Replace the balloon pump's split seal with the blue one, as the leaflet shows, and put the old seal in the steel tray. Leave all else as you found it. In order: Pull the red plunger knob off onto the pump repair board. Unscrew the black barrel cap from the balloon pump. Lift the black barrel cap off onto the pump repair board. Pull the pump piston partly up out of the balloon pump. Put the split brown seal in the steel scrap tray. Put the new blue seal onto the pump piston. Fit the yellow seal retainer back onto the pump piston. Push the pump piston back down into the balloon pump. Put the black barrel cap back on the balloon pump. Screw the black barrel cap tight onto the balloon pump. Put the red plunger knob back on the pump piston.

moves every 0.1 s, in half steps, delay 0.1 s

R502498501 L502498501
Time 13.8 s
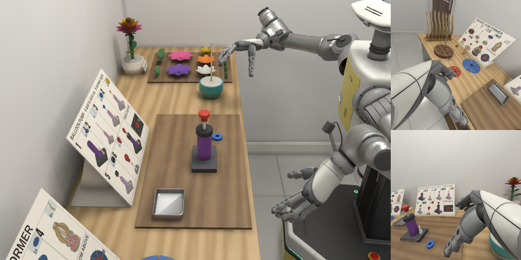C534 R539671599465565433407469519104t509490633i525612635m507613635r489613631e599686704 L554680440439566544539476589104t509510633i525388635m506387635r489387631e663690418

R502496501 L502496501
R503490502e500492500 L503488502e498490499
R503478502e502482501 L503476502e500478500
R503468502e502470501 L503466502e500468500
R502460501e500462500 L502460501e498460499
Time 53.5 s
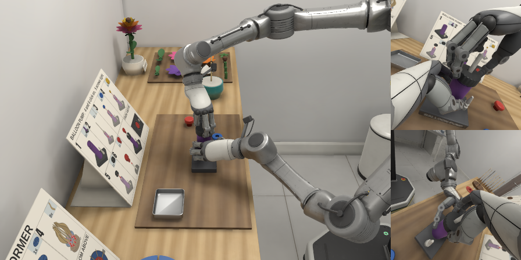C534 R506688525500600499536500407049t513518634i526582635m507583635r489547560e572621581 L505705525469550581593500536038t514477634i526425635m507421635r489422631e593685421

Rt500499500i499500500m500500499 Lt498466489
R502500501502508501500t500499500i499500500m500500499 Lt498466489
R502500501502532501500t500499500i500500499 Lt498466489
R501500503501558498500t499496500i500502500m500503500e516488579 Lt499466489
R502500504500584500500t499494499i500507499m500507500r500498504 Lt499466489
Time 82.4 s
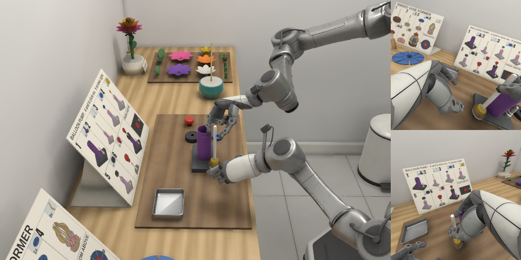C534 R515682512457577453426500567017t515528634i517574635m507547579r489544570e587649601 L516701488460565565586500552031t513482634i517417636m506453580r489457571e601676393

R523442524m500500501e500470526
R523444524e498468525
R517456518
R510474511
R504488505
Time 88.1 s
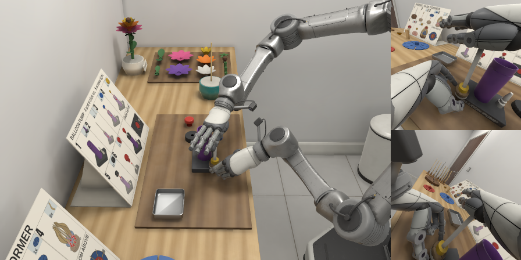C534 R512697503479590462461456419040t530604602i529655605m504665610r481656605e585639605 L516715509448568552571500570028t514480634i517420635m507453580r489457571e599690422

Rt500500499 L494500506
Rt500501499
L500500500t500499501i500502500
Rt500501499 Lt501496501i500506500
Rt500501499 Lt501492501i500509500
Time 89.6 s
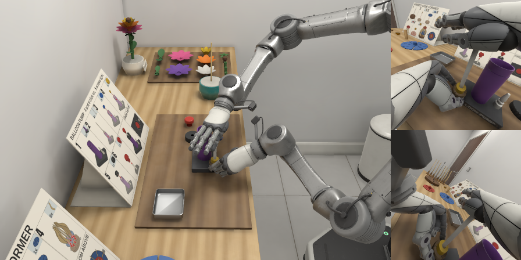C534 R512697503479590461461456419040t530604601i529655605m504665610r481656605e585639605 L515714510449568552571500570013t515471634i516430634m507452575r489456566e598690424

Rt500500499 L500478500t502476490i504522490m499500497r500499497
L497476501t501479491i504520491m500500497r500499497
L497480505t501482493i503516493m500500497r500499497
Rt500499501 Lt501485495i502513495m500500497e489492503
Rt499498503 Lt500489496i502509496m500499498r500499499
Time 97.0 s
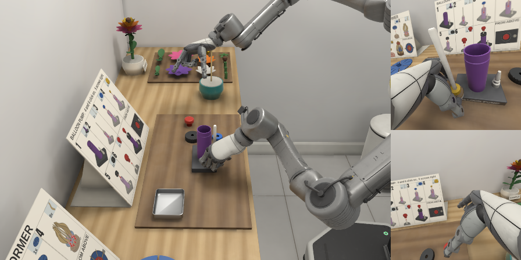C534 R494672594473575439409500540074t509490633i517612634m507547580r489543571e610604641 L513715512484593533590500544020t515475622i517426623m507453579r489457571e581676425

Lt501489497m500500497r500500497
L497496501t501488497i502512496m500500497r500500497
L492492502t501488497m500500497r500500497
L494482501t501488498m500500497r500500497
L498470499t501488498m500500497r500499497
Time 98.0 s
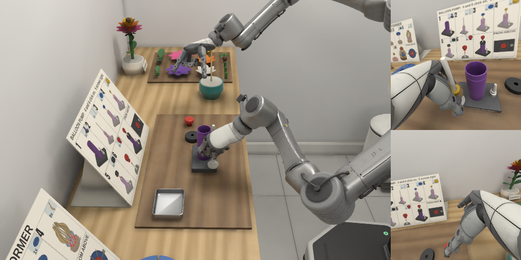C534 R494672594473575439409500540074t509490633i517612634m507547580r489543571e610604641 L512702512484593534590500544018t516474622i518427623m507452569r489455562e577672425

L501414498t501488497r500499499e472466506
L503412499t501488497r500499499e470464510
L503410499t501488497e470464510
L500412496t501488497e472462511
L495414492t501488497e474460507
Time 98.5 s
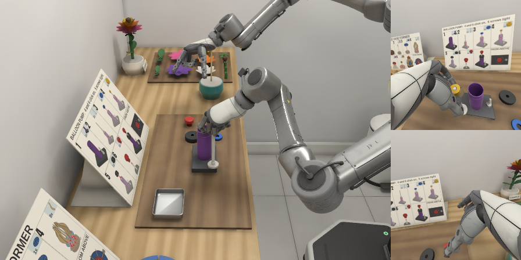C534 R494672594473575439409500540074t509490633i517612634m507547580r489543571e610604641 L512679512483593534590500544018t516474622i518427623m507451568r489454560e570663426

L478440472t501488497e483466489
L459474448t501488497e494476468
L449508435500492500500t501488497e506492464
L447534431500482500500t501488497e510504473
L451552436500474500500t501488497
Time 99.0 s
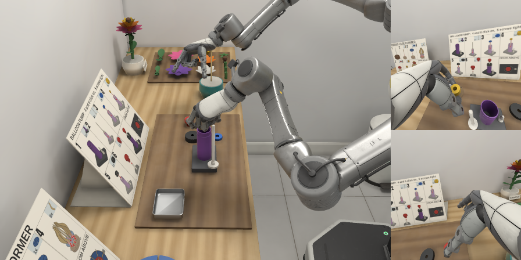C534 R494672594473575439409500540074t509490633i517612634m507547580r489543571e610604641 L503671501483593533588500547018t516474622i518427623m507451568r489454560e568656422

L453566440498468499500t501488497
L454572442497466501500t501488497
L454574442497464501500t501488497
L455576441497464501500t501488497e507518516
L455574441499464502500t501488497e503514521
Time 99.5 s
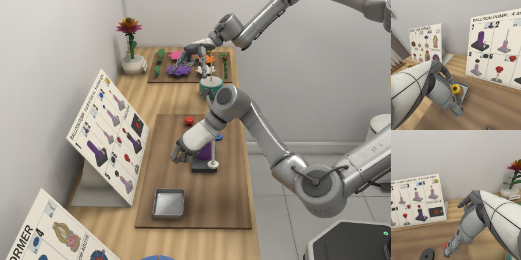C534 R494672594473575439409500540074t509490633i517612634m507547580r489543571e610604641 L488690485476594525570499571018t516474622i518427623m507451568r489454560e571662421

L455570443499466502500t501488497e501512529
L459566448497468501500t501488497e498510534
L471552460497474501500t501488497
L480532471499482502500t501488497
L490514486t501488497
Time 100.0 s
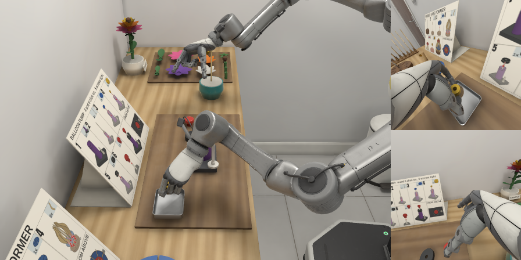C534 R494672594473575439409500540074t509490633i517612634m507547580r489543571e610604641 L477707472471594516548500588018t516474622i518427623m507451568r489454560e571665427

L499504494t501488497
L502500497500498500500t501488497
Lt501488497
Lt501488497
L503512499t501488497
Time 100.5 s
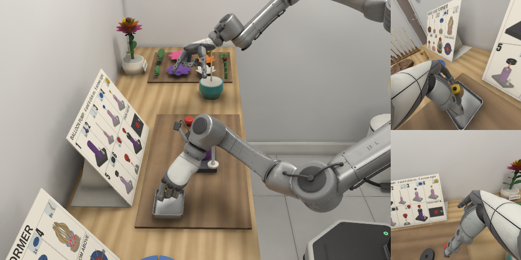C534 R494672594473575439409500540074t509490633i517612634m507547580r489543571e610604641 L476708471470594515545500589018t516474622i518427623m507451568r489454560e571665428

L502532501t501488497
L503544499t501488497
L503544499t500488497
L503536499t500488497
L504524498t500490498i501510497
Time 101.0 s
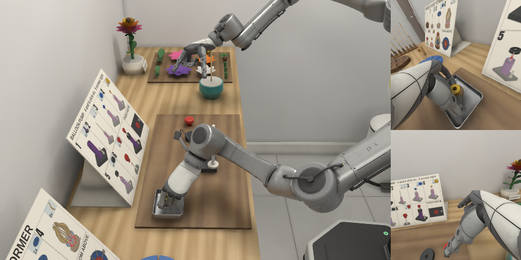C534 R494672594473575439409500540074t509490633i517612634m507547580r489543571e610604641 L476718471470594515545500589018t516474622i518427623m507451568r489454560e573668430

L503512499t500496499i501504499
Lt500501500i501500500
Li500499500
Lt500501500
Li499499500
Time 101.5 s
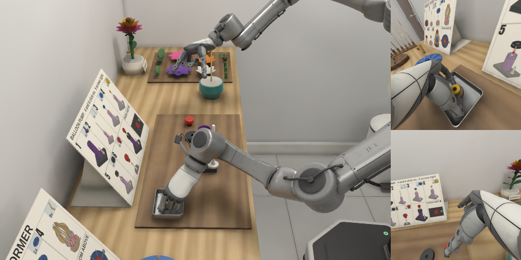C534 R494672594473575439409500540074t509490633i517612634m507547580r489543571e610604641 L476721471470594515545500589021t515475622i518425624m507451568r489454560e574669431

Lt500502500i500498500
Lt499505500i499496500
hold
Lt500502500i500497500m500501505r500502504
Lm500501506r500501506
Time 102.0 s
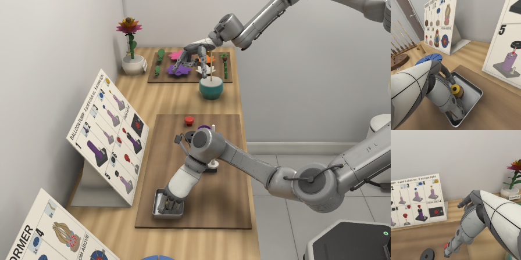C534 R494672594473575439409500540074t509490633i517612634m507547580r489543571e610604641 L476721471470594515545500589027t515480622i517421624m507452568r489454560e574669431

L502484497t500499500m500500506r500501506e492490497
L502466497m500500506r500501506e490484494
L501450498m500501506r500501505e489482495
L501444498i499500500r500501504e489482495
L503448499e489482495
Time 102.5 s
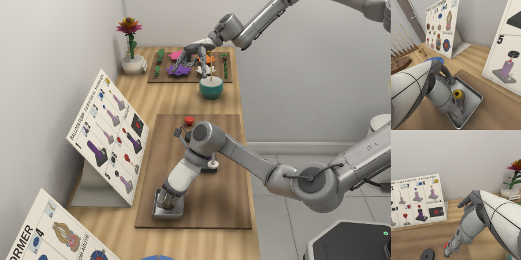C534 R494672594473575439409500540074t509490633i517612634m507547580r489543571e610604641 L476713471470594515545500589026t515479622i517420624m507453578r489456569e572667429

L503458499m500500501
L501474498r500500501
hold
hold
hold
L521488504t500501500i500499500
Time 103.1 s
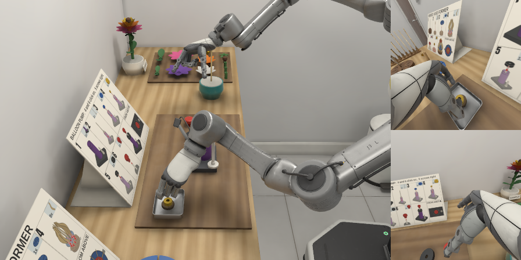C534 R494672594473575439409500540074t509490633i517612634m507547580r489543571e610604641 L476706471470594515545500589026t515479622i517420624m507453580r489456571e571664428

L544476513t500503501i500496501
L571462523
L593452533e516516486
L604448544500504500500e514516492
L605452554500512500500e514518504
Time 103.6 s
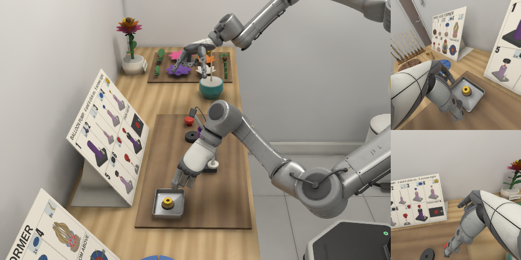C534 R494672594473575439409500540074t509490633i517612634m507547580r489543571e610604641 L490698476469594516545500589031t514482623i517416625m507453580r489456571e574667424

L598460569503520499500e510518514
L590468583503528499500e505514522
L582476594502536501500e501510529
L575482602503542502500e498506529
L569488608504546500500e496504533
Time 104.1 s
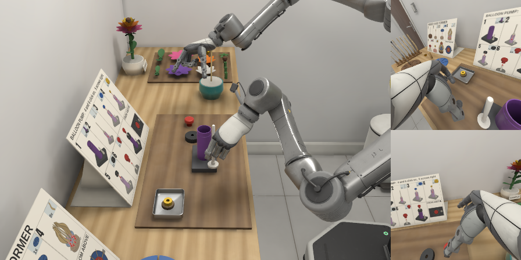C534 R494672594473575439409500540074t509490633i517612634m507547580r489543571e610604641 L515688496471593523563500578031t514482623i517416625m507453580r489456571e577672427

L562494608504544500500e494504539
L547508610503540502500e495504546
L529524608503532502500e494502551
L508540600504522500500e496502554
L491552589504514500500e500504557
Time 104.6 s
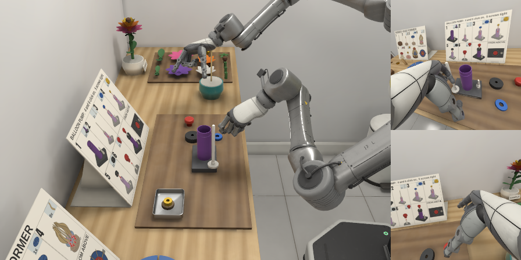C534 R494672594473575439409500540074t509490633i517612634m507547580r489543571e610604641 L530689525480592534587500550031t514482623i517416625m507453580r489456571e576673439

L477560582e500502559
L469564575502504501500
L469562568
L472556560
L478542546
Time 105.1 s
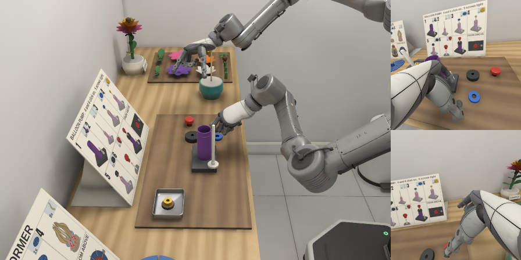C534 R494672594473575439409500540074t509490633i517612634m507547580r489543571e610604641 L523706548483592536590500544031t514482623i517416625m507453580r489456571e576673455

L486526529
L494512513
hold
hold
hold
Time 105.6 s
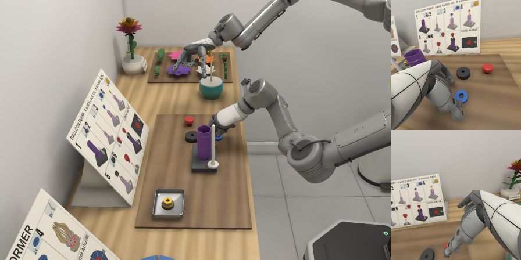C534 R494672594473575439409500540074t509490633i517612634m507547580r489543571e610604641 L520713555482591537590500544031t514482623i517416625m507453580r489456571e578673463

L497512505t500499499i500502499
L495526511t500497499i500503499e501496517
L495530511t500499499i500501499
L497528508t500498500i500501500
L501524503t500501500i500499500
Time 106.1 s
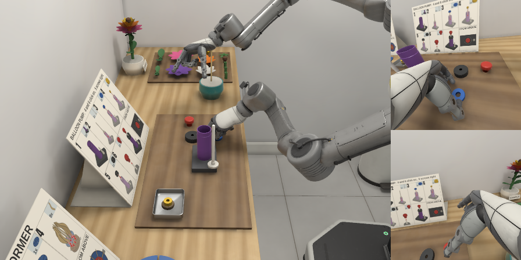C534 R494672594473575439409500540074t509490633i517612634m507547580r489543571e610604641 L519717557482591537590500543028t515480622i517418624m507453580r489456571e578673465

L501518498
L502508497
L501502498
hold
Lt500499500i500501500
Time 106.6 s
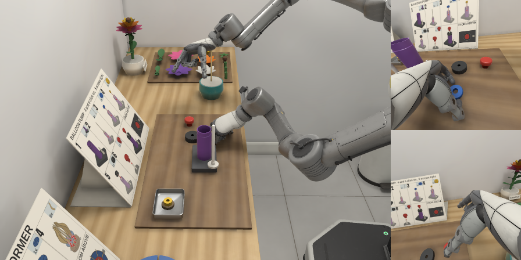C534 R494672594473575439409500540074t509490633i517612634m507547580r489543571e610604641 L519722558482591537590500544029t515481622i517418624m507453580r489456571e580674466

Lt500496500i500504500
hold
Li500504500
Lt501497500i501505500
Lt501496500i501506500
Li501506500
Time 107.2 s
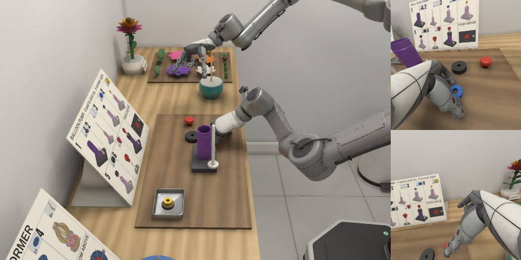C534 R494672594473575439409500540074t509490633i517612634m507547580r489543571e610604641 L519722558482591537590500544022t515477622i517423624m507453580r489456571e580674466

Lt500498500i500503499
Lt500493498i501507497m500500498r500500498
Lt501487497i502512495m500500496r500500497
Lt501486496i502513495r500500497
Lt501485496i502514495m500500497r500500497
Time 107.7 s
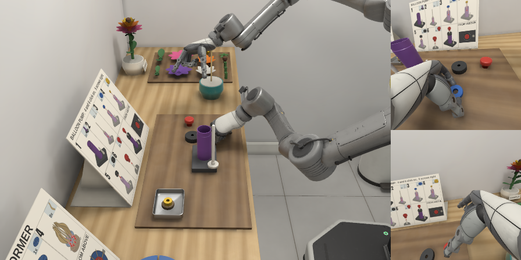C534 R494672594473575439409500540074t509490633i517612634m507547580r489543571e610604641 L519722558482591537590500544019t515475622i517426623m507453578r489456570e580674466

L502496497t501486496m500500497r500500497
L502484497t501486497m500500497r500500497
L502470497t501486497m500500497r500500497
L500456496t501486497m500500497r500499497
L500444493t501486496m500500497r500499497e482480495
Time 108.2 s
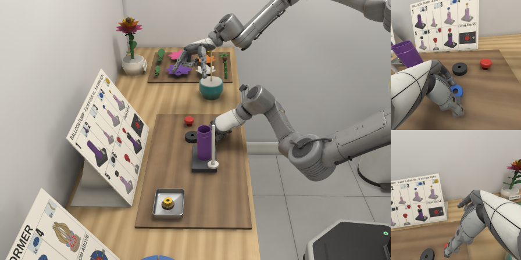C534 R494672594473575439409500540074t509490633i517612634m507547580r489543571e610604641 L519719558482591537590500543018t516474622i517427623m507453573r489456565e579674466

L501422491t501486496m500500497r500499497e475472491
L500402486t501486496m500499497e472468492
L499390483t501486496r500499498e471464494
R504498493t501504501i500498501 L500390481t501486496m500499499e470462495
R514498478t501507501i500495501 L498390477t501486496m500499499r500498499e468456491
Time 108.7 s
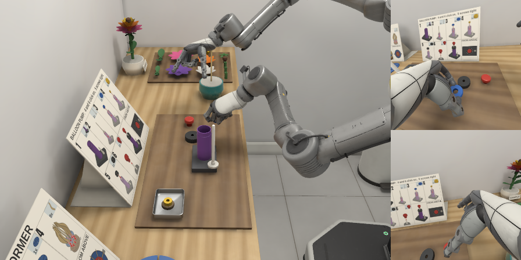C534 R494672594473575439409500540074t509490633i517612634m507547580r489543571e610604641 L518697555482591537590500544018t516474622i517427623m507452568r489455561e573667463

R525498461500498500500t502510501i500492501 L497394467t501486497e457440478
R533500443t502510500i500491500 L495410447t501486497e460444458
R539500430500496500500t502510500i500490500e500512500 L494432427t501486497e477470443
R542500425500494500500t502510500i500490500e497510498 L490462411t501486496e490490430
R542500425500494500500t502510500i500489500e495514497 L488484403t501486496e499502419
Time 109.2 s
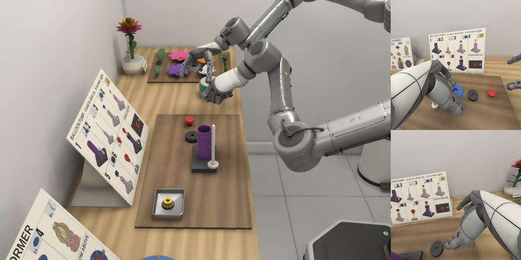C534 R500672583474575439408500539054t511503634i517600635m507547580r489543571e611606642 L517672544482591537590500544019t516474622i517427623m507451567r489453560e564656453

R542500425498494499500t502511500i500489500e493516496 L489494401t501486496e506504416
R544500423t502510500i500489500e490514494 L490498404t501486496e511504415
R542502425500496500500t502510500i500489500e485514490 L491500414t501486496e514504426
R539502430500494500500t501508500i499489500 L492502426t501486496e513502438
R531500446t501507500i499490500 L495512452t501486496
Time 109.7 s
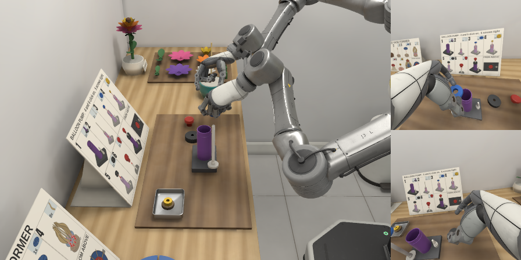C534 R511673562477575438406500535031t513518634i517584635m507547580r489543571e610609641 L513670519482591537590500543019t516474622i517427623m507451567r489453560e566657431

R521500463500496500500t501507500i500495500 L499518478t501486496
R512500481t499499500i500497500 L502514494t501486496
Rt500506499i501490498m500500498r500501498 Lt501486496
Rt500501500i500498500m500501500r500501500 Lt501486496
Rt500503499i500497499 Lt501486496
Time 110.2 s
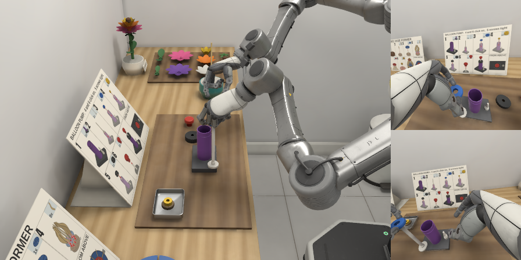C534 R516673554479575437405500533019t514525634i516574635m507547580r489543571e609611640 L512673512482591537590500543019t516474622i517427623m507451567r489453560e568658425

Rt501508499i501494499m500500499r500500499 Lt501486496
Rt500500501i500502500m500500501r500499501 Lt501486496
Rt500499501 Lt501486496
R502498501i499506501 Lt501486496
Lt501486496
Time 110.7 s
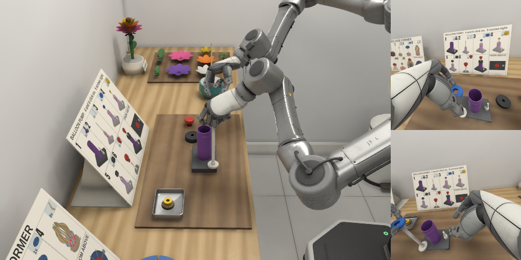C534 R516673554479575437405501532014t515529634i517571635m507547580r489543571e609611640 L512673512482591537590500544019t516474622i517427623m507451567r489453560e568658425

Lt501486496
Lt501486496
Lt501486496
L501502498t501486496
L501510498t501486497i502513496
L501516498t501486497
L503518499t501486496
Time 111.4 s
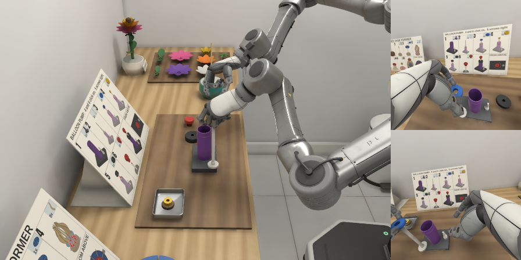C534 R516673554479575437405501533016t515528634i517573635m507547580r489543572e609611640 L512674512482591537590500544019t516474622i517427623m507451567r489453560e568659425

L503522499t501486496
L503530499t501486496
L501546498t501486496e512516496
L501564498t501486496e518524495
L502578497t501486496e524532496
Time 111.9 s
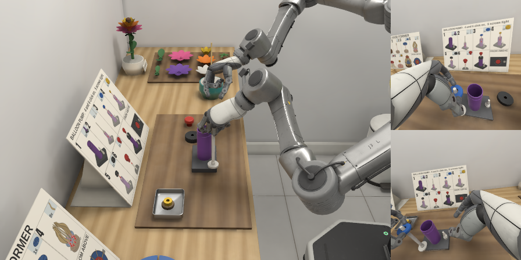C534 R516673554479575437405501532016t515528634i517573635m507547580r489543572e609611640 L512683513482591537590500544018t516474622i517426624m507451567r489453560e571662424

L504582498t501486496e524534499
L503580499t501486496e523532501
L503576499t501486496e522530502
L504566498t501486496e519524503
L502546497t501486496e514516504
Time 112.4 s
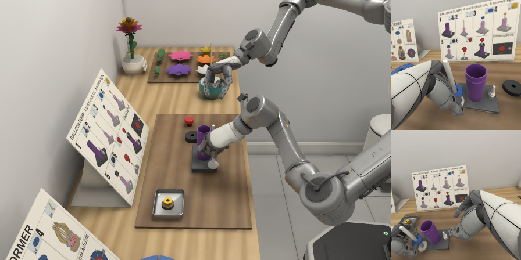C534 R516673554479575437405501533016t515528634i517573635m507547580r489543572e609611640 L512705513483591537590500543018t516474622i517426624m507451567r489453560e577671423

L501532498t501486496e510512504
L501524498t501486496e507508504
L503516499t500493499i501507498
Lt500500501i500501500
Lt500501500i500499500
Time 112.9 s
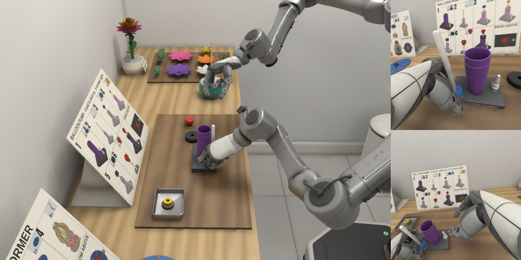C534 R516673554479575437405500533016t515528634i517573635m507547580r489543572e609611640 L512714512482591537590500544019t516474622i517426624m507451567r489453560e580674424

L501498498
Lt500500499i500499499
Lt500501500
Lt499505500i499495500m500500501
Lt499507500i499493500m500501506r500502505
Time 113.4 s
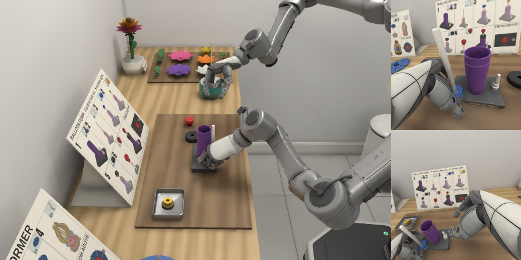C534 R516673554479575437405501532016t515528634i517573635m507547580r489543572e609611640 L512715512482591537590500544022t515476622i517424624m507451567r489453560e580674424

Lt499505500i499494500
Lt500501500i500498500m500500506r500501506
Lm500500506r500501506
Lm500500506r500501505
Lr500502504
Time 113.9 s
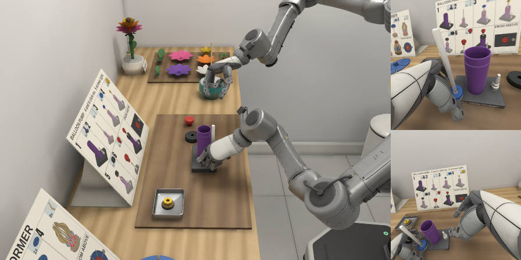C534 R516673554479575437405501532016t515528634i517573635m507547580r489543572e609611640 L512715512482591537590500544030t515481622i516418624m507452575r489455567e580674424

Lm499501503r500501502
hold
Lm500500501
hold
L504488493
L509470486
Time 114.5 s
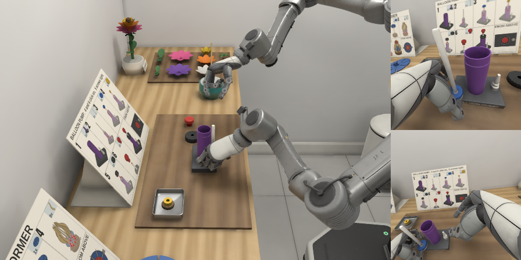C534 R516673554479575437405501533016t515528634i517573635m507547580r489543572e609611640 L512714512482591537590500544029t515480622i517418624m507453580r489457571e580674424

L513458468
L518456445500498500500e503484450
L503466428500494500500t500498500i500504500e505480444
L466482422500490500500t501496500i501505500e503478454
L436494422501486498500e498476470
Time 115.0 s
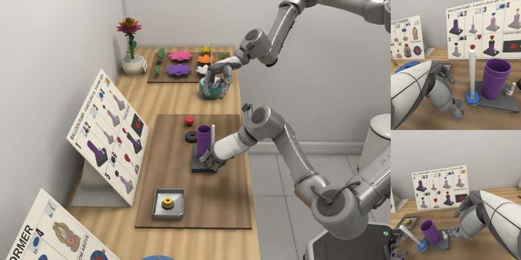C534 R516673554479574437405501532016t515528634i517573635m507547580r489543572e609611640 L513705500481591536589500546027t515480622i517420624m507453580r489457571e581671413

L423500423501484498500i500502500e494478480
L420500424500484500500t500500499i500502500e490478486
L422500425499482502500t500497499i500505499m500500498r500500499e486478491
L425500424499482502500t500501500i500501500m499500500r500500501
L429500429499484502500t500499501i500499500
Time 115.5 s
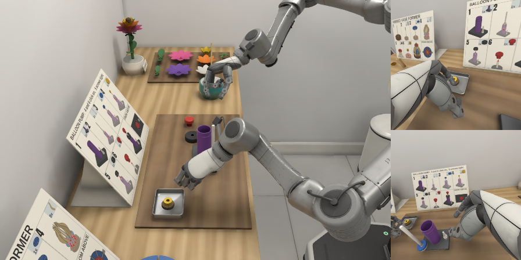C534 R516673554479575437405501533016t515528634i517573635m507547580r489543572e609611640 L491705479476591533581499559020t515476622i517426623m507453579r489457571e579665407

L442500442499488502500m500500501r500500501
L457498459499490502500t500499500
L477498476
L492498490
hold
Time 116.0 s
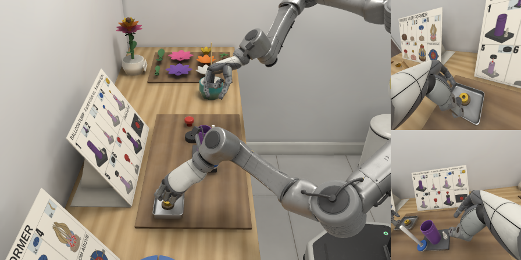C534 R516673554479575437405501533016t515528634i517573635m507547580r489543572e609611640 L479706468474591531575500566021t515475622i517424624m507453580r489457572e577662407

L502498501
hold
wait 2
L503498502
hold
hold
